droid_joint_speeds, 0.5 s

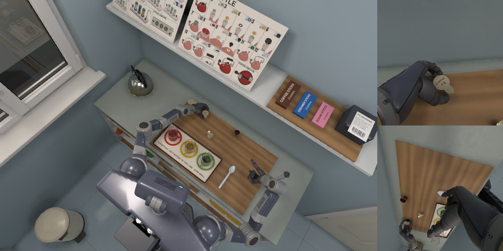R joints 53 58 -45 85 76 -103 133, 541 -242 1031, 39 85 -34, -14 -31 -94, 71, tips 15 -12 123, 15 104 124, 7 44 75, -10 40 66, -21 39 60. L joints 32 68 -88 38 102 -25 11, 743 214 851, 19 -54 -82, -97 -22 -7, 57, tips 15 -11 125, 24 -83 125, 6 -83 125, -10 -40 66, -21 -39 60. Torso joints 580. Base. Camera -9 -112 2347, 36 22 -91, 61 -79 5

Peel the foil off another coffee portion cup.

[0.00, 0.00, 0.00, 0.00, 0.00, 0.00, 0.00, 0.26, 0.000, 0.000, 0.000, 0.000, 0.000, 0.000, 0.000, 0.000, 0.000, 0.000, 0.000, 0.000, 0.000, 0.000, 0.000, 0.00, 0.00, 0.00, 0.00, 0.00, 0.00, 0.00, 0.80, 0.000, -0.013, -0.001, 0.000, 0.015, -0.002, 0.000, 0.015, -0.001, 0.000, 0.000, 0.000, 0.000, 0.000, 0.000, 0.000, 0.000, 0.000, 0.000]
